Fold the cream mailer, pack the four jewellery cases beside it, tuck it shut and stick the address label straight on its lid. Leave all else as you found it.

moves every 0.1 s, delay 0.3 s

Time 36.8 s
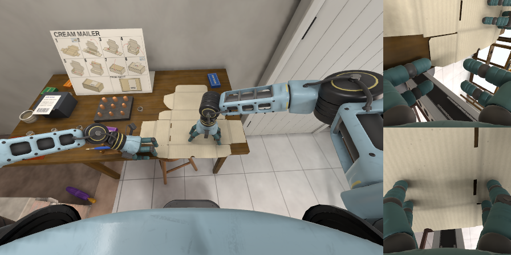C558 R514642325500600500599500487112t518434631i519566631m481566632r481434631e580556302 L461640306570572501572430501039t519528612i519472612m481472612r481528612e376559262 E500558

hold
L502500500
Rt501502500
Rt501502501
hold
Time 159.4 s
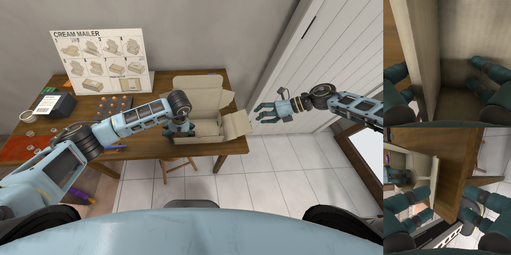C558 R570626341430570514571568520040t519472613i519529613m481528613r481472612e619556265 L484643329491600502600509504061t519539620i519462620m481462620r481537620e421589292 E500558

R499500501 Lr500514504
Lt499498500
R499501502 Lt500499500
hold
R499500501 Lr500514504
hold
Lr500515504
hold
R496510500502501500500e499500503
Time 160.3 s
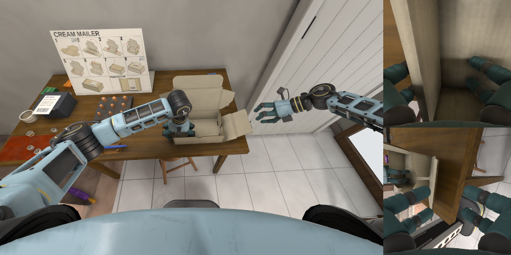C558 R569626342430570514571568520040t519472613i519529613m481528613r481472612e619556266 L484643329491600502600509504060t518538620i519462620m481462620r481537620e421589292 E500558

R491528501505501500500 Lr500515505
R485538501507500500500
R478536500507500500500
R476519500506500499500 Lr500516504
R475498499
R467477498502501497500
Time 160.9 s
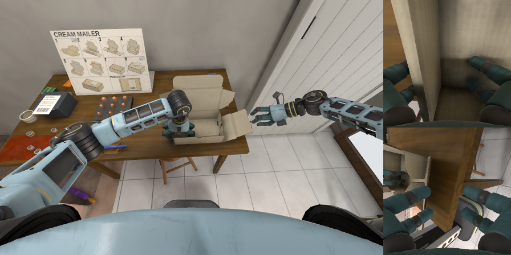C558 R565636342429568518571566524040t519472613i519529613m481528613r481472612e618559268 L484643329491600502600509504060t518538620i519462620m481462620r481537620e421589292 E500558

R451458498501501497500
R439453497501502494500r500499501
R436460496501503490500e493471517 Lr500517504e505502500
R441473496501505485500
R449485496501507481500
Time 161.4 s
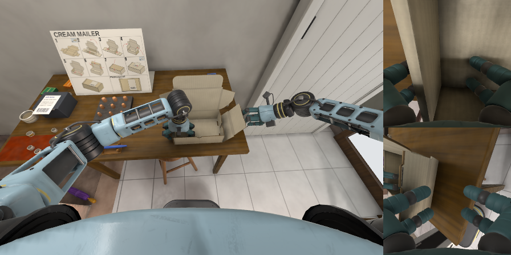C558 R552627342432570521573563525040t519472613i519529613m481528613r481472612e618555268 L483643329491600502600509504060t518538620i519462620m481462620r481537620e421589292 E500558

R459493495501509475500e472468537
R470499496502511468500r500499500e466475540
R478503497503513464500e460480542
R483507499504514463500e451483545
R486512500504513467500r500497501e447487543 Lr500517504
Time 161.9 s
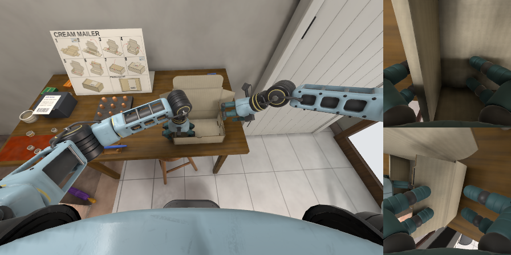C558 R533621339455586525589541519040t519472613i519529613m481528613r481473612e611543280 L484643329491600502600509504060t518538620i519462620m481462620r481538620e421589292 E500558

R489518500503511472500
R492522501503509479500r500496502
R495524500
R497524500501502495500
R500525500500500502500
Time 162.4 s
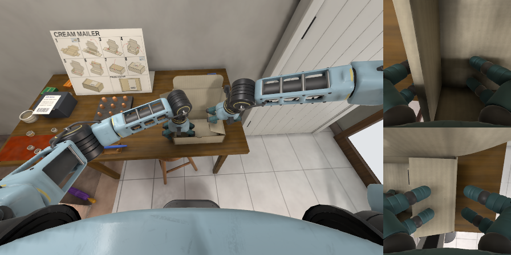C558 R529626339498595532600501506040t519472613i519529613m481528613r481473612e593539295 L484643329491600502600509504060t518538620i519462620m481462620r481538620e422589292 E500558

R502522500500499504500r500497502
R502515501500499504500
R502508500500499502500r500497501
R501504501
hold
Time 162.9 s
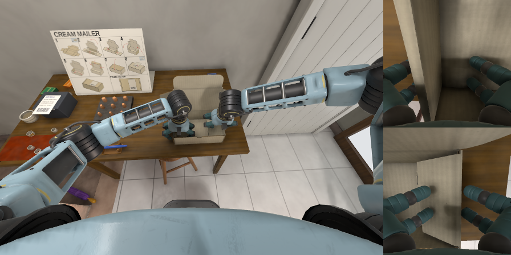C558 R528634339499595533600499504040t519472613i519529613m481528613r481471613e590543298 L484643329491600502600509504060t518538620i519462620m481462620r481538620e422589292 E500558

Rr500498500
Lr500516504
hold
R501502501t500502497i500497497m500497497r500499500
R501505501r500499500
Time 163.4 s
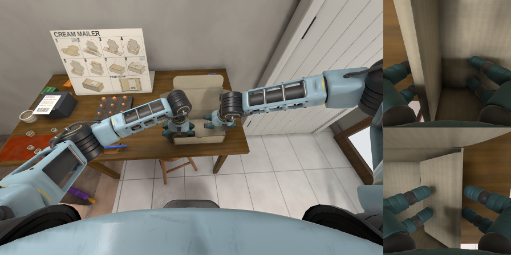C558 R529635339498594533600500505040t519472613i519529613m481528613r481471613e590544298 L484643329491600502600509504060t518538620i519462620m481462620r481538620e422589292 E500558

R502507501t500503497r500500501
R502509501t500504498i500497498m500497498r500500501
R502510501t500504499i500496499m500496499r500499500
R503510501t500505500i500496499m500496499
R503509501t500505500i500496499m500495500 Lr500515504
R503508501t500505500i500499500m500501500
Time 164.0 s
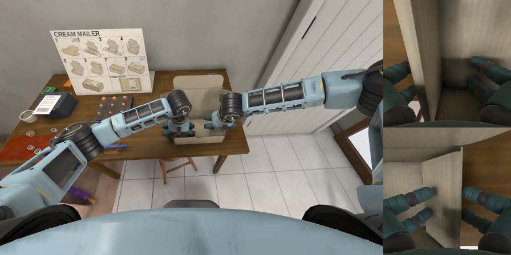C558 R529637339498595533600500505031t519477609i519524610m481524609r481471613e590545298 L484643329491600502600509504060t518538620i519462620m481462620r481538620e422589292 E500558

R503508501t500505500
R504507501t500505500i500501500m500502500r500499500
R504507501t500502499i500496498m500495498r500505498
R505506501i500495498m500493498r500506498
R505505501t500501499i500494498m500493498r500506498
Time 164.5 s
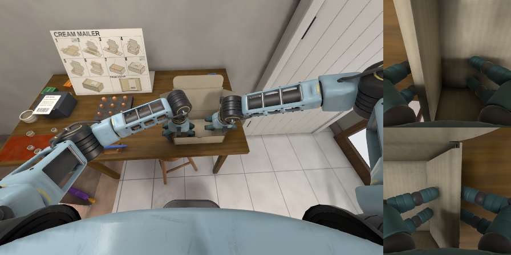C558 R530640339498594533600500505021t519485609i519522609m481523609r481472613e590547298 L484643329491600502600509504060t518538620i519462620m481462620r481538620e422589292 E500558

R505504501
R504504501t500502500i500497499m500497499r500503498
Rt500504499i500496499m500496499r500503497
Ri500496499m500496499r500504497
Rt500505499i500495499m500496499
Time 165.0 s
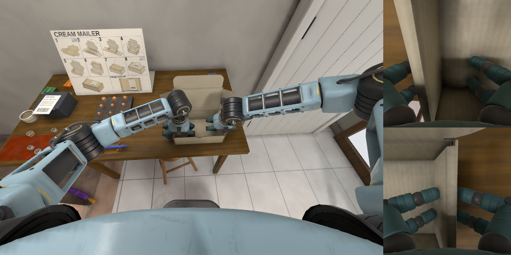C558 R531641340498594533600500505015t519485608i519516607m481516607r481478610e591547298 L484643329491600502600509504060t518538620i519462620m481462620r481539620e422589292 E500558

Rt500505498i500495497m500495498
R503503500t500506498i500495497r500504499 Lr500514504
Rt500506497i500494496m500495497r500504498
hold
Rt500507497i500493496m500493496r500505498
Lr500513505
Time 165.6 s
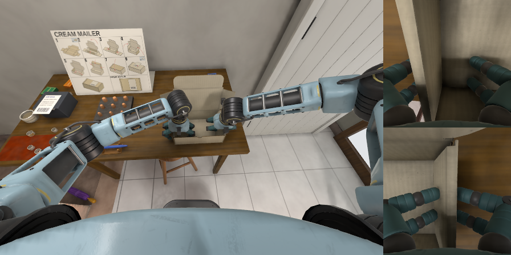C558 R531641340498594533600500505014t519485608i519515607m481515607r481479609e591547298 L484643329491600502600509504060t518538620i519462620m481462620r481539620e422589292 E500558

Rt500507497i500492495m500493496r500505498
Rt500508496i500492494m500492495r500506497
hold
Rt500509495i500491493m500491494r500507496
Lr500513504
Ri500489492m500490493r500508496
Rt500510494
hold
Rt500511493i500488491m500489492r500509495
hold
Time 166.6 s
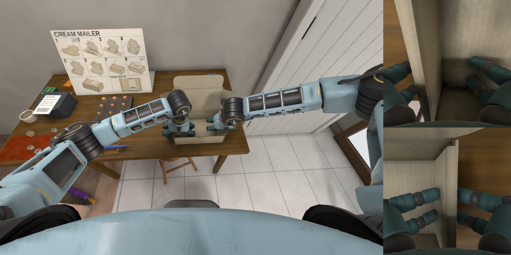C558 R531641340498594533600500505013t519485607i519514607m481514607r481481608e591547297 L484643329491600502600508504060t518538620i519462620m481462620r481538621e422589292 E500558

Ri500487490m500488491r500510495
Lr500513503
Rt500512492i500486489m500487490r500511494
hold
hold
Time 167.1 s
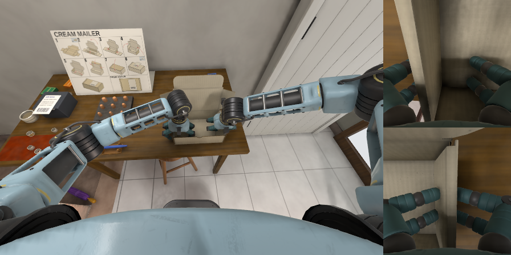C558 R531641340498594533600500505012t519486607i519514607m481514607r481481608e591547297 L484643329491600502600508504060t518538620i519462620m481462620r481538621e422589292 E500558

Rt500510493r500508496
hold
Rt500508495i500489491m500490492r500503499
hold
hold
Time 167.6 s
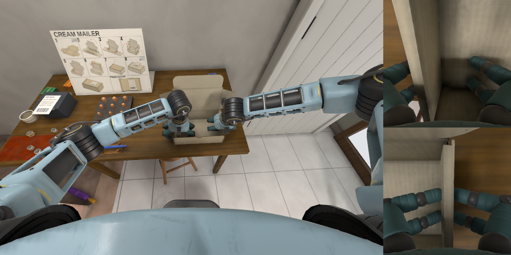C558 R532641340498594533600500505005t519489605i519511605m481510605r481487607e591547297 L484643329491600502600509504060t518538620i519462620m481462620r481538620e421589292 E500558

hold
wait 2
R498501500499499507500 Lr500514504
R498501500500496513500t500506496i500492493m500493494r500499501
R497502500500494519500t500505497m500494495r500498502
R497502499500493521500i500494495m500495496r500497503
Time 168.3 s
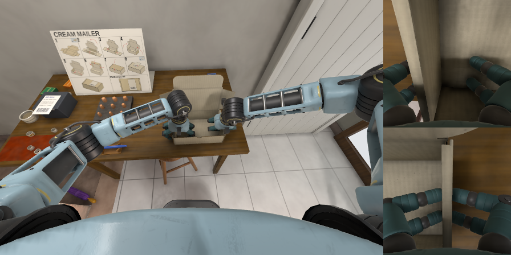C558 R532642340497594533600501506004t519490605i519510605m481510605r481488607e592547297 L484643329491600502600509504060t518538620i519462620m481462620r481538620e421589292 E500558

R497503499500493522500i500495496m500496497r500502496e528516478
R497504499500493522500m500497498e527519477 Le505504498
R497504499500493522500i500496498m500497499
R497505499501493521500r500501499 Lr500515504
R497507500501495516500t500506495i500496499m500498501r500501499
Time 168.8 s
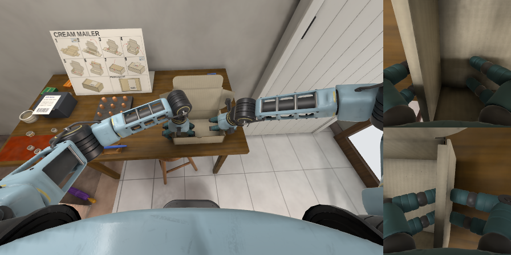C558 R530642340473591531596523514004t519489606i519510603m481509603r481487607e602551290 L483644329491600502600509504060t518538620i519462620m481462620r481537620e421589292 E500558

R497510500i500497500
R498512500t500507494i500497501m500499503r500502498
R498514500t500506496i500497501m500497501
R498515499
R498515500 Lr500515504
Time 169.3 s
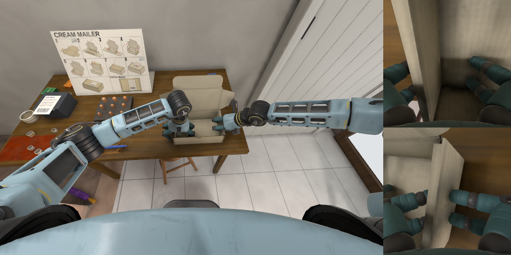C558 R530643340452583530588543522006t519488607i519510602m481510602r481486606e606555286 L483644330491600502599509504060t518538620i519462620m481462620r481537620e422590292 E500558

R498515499
R498516499 Lr500515504
hold
hold
R498514500
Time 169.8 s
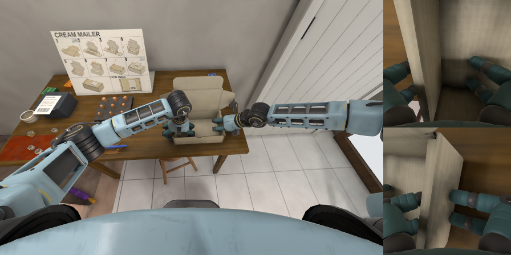C558 R530644340452583530588543521006t519488607i519510602m481509602r481485606e606556286 L483644330491600502599509505060t518538620i519462620m481462620r481538620e422590292 E500558

hold
hold
R498508500501500500500t500504497i500498500m500498500r500502499
R498503500501501499500t500501499i500499500m500499500r500501500 L499510501
R498499500501502497500t500499500i500501500m500501500r500499500 L501505501
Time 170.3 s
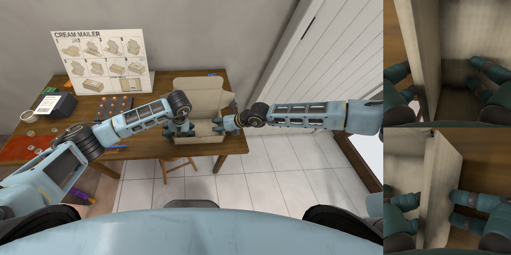C558 R530644340453583529588543521006t519488607i519510602m481509602r481485606e606555287 L483644330491600502599509505060t518538620i519462620m481462620r481538620e422590292 E500558

R498495500501503495500t500497500i500503500m500503500r500497500 L502498501
R499488501500503492500t500495500i500505500m500505500r500495500 L502492501503499504500r500516504
R499481501499504490500t500489502i500512505m500512505r500490504 L502486501504499503500
R501472500499504488500i500514506m500514506r500492503 L501476499506499503500
R501465498499505488500i500509506m500510506r500495503e495477505 L500465498508500502500r500497499e494482510
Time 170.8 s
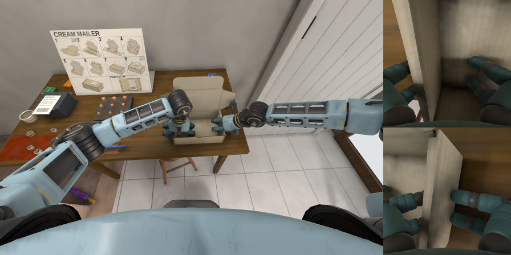C558 R530642339459586529591537518014t519483607i519514603m481514603r481482606e605555285 L484642329489599502599511505060t518538620i519462620m481462620r481545623e422589291 E500558

R501457498500504489500m500505503 L499456497511500501500r500489497e490474513
R504453497500503491500 L496451497512500501500r500488496e484465515
R517454493499503490500 L481451495512500499500r500491497e469460509
R533458487498503489500 L465456491510501497500e454464497
R546463481497504487500m500500501 L448463488507501495500
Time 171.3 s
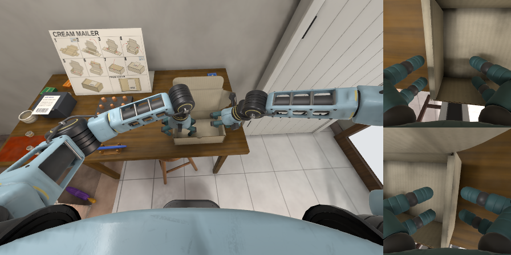C558 R531630339472591530596525513033t519475609i519525609m481525609r481475609e605546286 L484629329488598513599512506060t518538620i519462620m481462620r481543622e420582295 E500558

R554467477496504485500 L437469485505501494500
R557470476496505485500 L431473485504501493500
R556473477496504485500 L431476485503502493500
R542481482496503489500 L449483489
R525489489497502493500 L469490493501501498500
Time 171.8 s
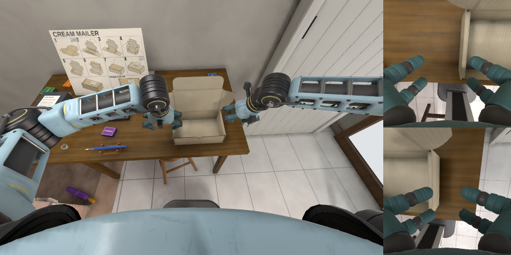C558 R547615333488595529599510508033t519475609i519525609m481525610r481475609e613540275 L466615325494597524600504506060t518538620i519462620m481462620r481538620e398571288 E500558

hold
hold
hold
hold
hold
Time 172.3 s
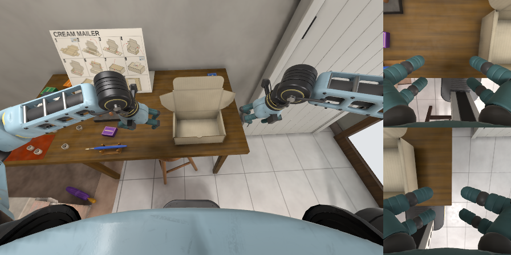C558 R558610329498597526600501505033t519475609i519525609m481525610r481475609e617540268 L454610323499597526600500505060t518538620i519462620m481462620r481538620e385566277 E500558

hold
R501500498
hold
R501500497 L500500499
hold
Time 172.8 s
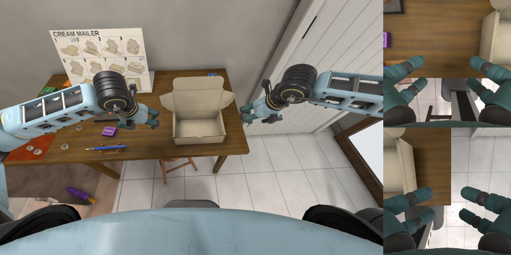C558 R558610328499597526600500505033t519475609i519525609m481525610r481475609e617539268 L454610323498597526600500505060t518538620i519462620m481462620r481538620e385566277 E500558

hold
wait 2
Lt500502501i500499501m500499501r500501501
Lt500509506i500492506m500492506r500508506
Lt500518510i500482510m500482510r500518510
Lt500522510i500476510m500476510r500524510
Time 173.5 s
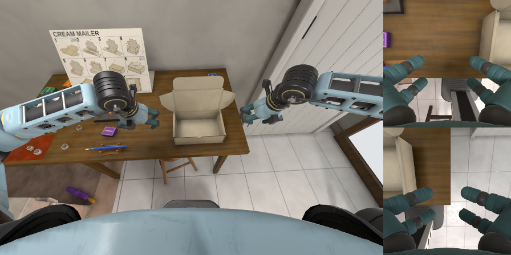C558 R558610328499597526600500505033t519475609i519525609m481525610r481475609e618540267 L454610323498597526600500505060t518538620i519462620m481462620r481539620e385566277 E500558

Lt500518505i500480506m500480506r500520506
Li500488502m500488502
Lt500505500r500505500
hold
hold
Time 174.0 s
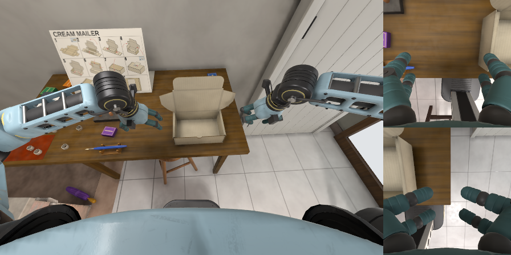C558 R558610328499597526600500505033t519475609i519525609m481525610r481475609e618540267 L454610323498597526600500505112t518564631i519436631m481436631r481564631e385566277 E500558

Rt500498503i500502503m500502503r500498503
Rt500489512i500511512m500511512r500489512
Rt500476520i500526520m500526520r500474520
Rt500468518i500535518m500535518r500465518
Rt500471510i500530511m500530511r500470511
Ri500517504m500517504r500484504
Rt500492500i500509500m500509500r500491500
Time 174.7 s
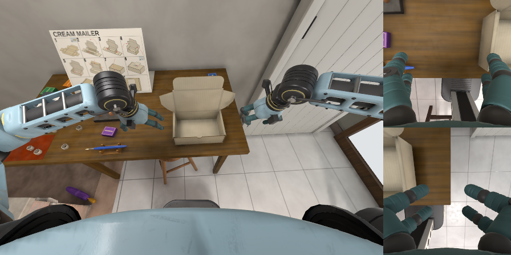C558 R558610328499597526600500505078t519452629i519546628m481546628r481453628e618540267 L454610323498597526600500505112t518566631i519434631m481434631r481566631e385566277 E500558

Ri500504500
hold
L487503502498501500500t501488500i500512500m500513500r500488500
L464508507495504500500
L441513511491507500500t500490500i500511500m500512500r500489500
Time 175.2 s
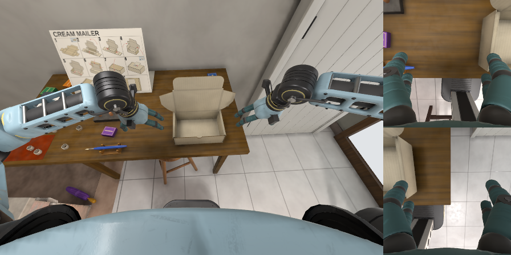C558 R558610328499597526600500505112t519434631i519566631m481565631r481434631e618540267 L454610323498597526600500505112t518566631i519434631m481434631r481566631e385566277 E500558

L426516514489508500500t500490499i500510499m500511499r500490499
L420516515488509500500t500495500i500504500m500505500r500491500
L418517516489509501500i500504500m500505500r500497500
L418517516489509501500i500501500m500502500
L419517516489509501500t500493500i500511500m500511500r500491500
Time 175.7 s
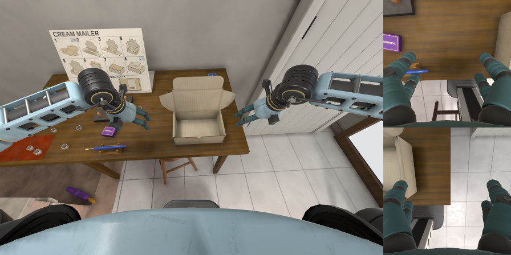C558 R559610328499597526600500505112t519434631i519566631m481566631r481434631e618540267 L437614327500599517600501498086t519551631i519449631m481450631r481551631e378562267 E500558

L432514512490508501500t500497500i500503500m500501500r500498500
L455509507t500492500i500513500m500514500r500487500
Lt500501500i500498500m500497500r500502500
L492501500m500496500
hold
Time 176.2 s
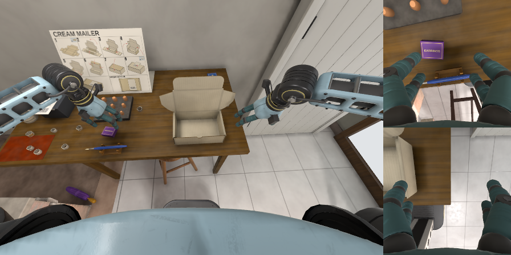C558 R559610328499597526600500505112t519434631i519566631m481566631r481434631e618540267 L407621333501600502599499486074t519546632i519456631m481457631r481545632e376560262 E500558

Lr500503499
hold
L500509499
L499526499
L499540499
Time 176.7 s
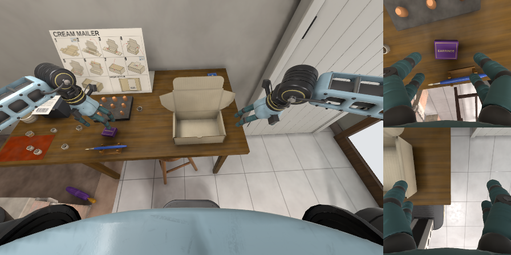C558 R559610328499597526600500505112t519434631i519566631m481566631r481434631e618540267 L404622333500600500599500485076t519546632i519454632m481454631r481546631e376560262 E500558

L499546500
L499544499
L499536499
L500526499
L501515499
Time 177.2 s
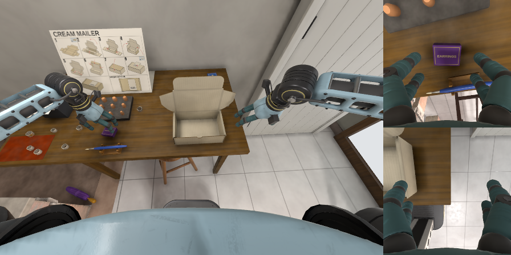C558 R559610328499597526600500505112t519434631i519566631m481566631r481434631e618540267 L403633333500600500599500485076t519546632i519454632m481454631r481546631e377564263 E500558

hold
hold
L500500499
hold
hold
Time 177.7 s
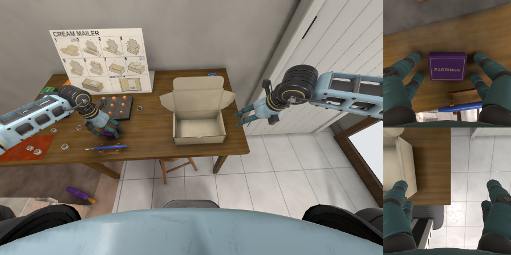C558 R559610328499597526600500505112t519434631i519566631m481566631r481434631e618540267 L403642333500600500599500485076t519546632i519454632m481454631r481546631e378566264 E500558

hold
hold
L501499499
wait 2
Lt500496500i500504500m500504500r500495500
hold
Lm500504500r500494501
Lt500496500i500504500m500505500r500495500
Li500504500m500505500r500495500
Lt500496500i500504500m500505500r500495500
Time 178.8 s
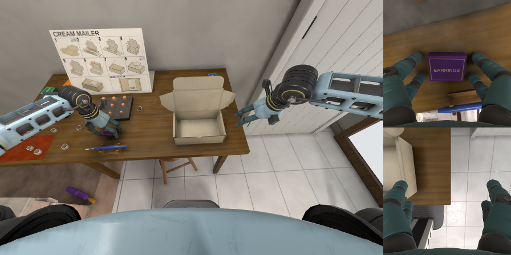C558 R559610328499597526600500505112t519434631i519566631m481566631r481434631e618540267 L403642333500600500599500485070t519543632i519457632m481457631r481542631e378566264 E500558

Lt500496500i500504500m500505500r500495500
Lt500496500i500504500m500505500r500495500
Lt500496500i500505500m500505500r500495500
Lt500495500m500505500r500495500
Lt500495500i500505500m500501500r500499500
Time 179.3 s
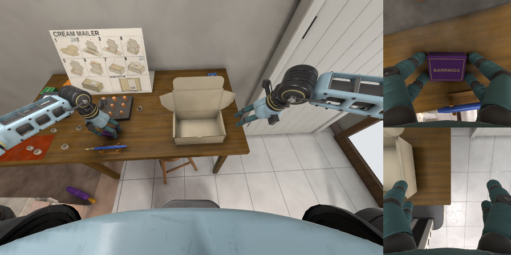C558 R559610328499597526600500505112t519434631i519566631m481566631r481434631e618540267 L403642333500600500599500485058t519537632i519463632m481464631r481535631e378566264 E500558

Lt500495500i500505500
Lt500497499i500505499m500505499r500495499
Lt500493499i500512498m500514498r500486498
Lt500488497i500520495m500521495r500479495
Lt500487497i500521495m500522495r500478495
Lt500487497
hold
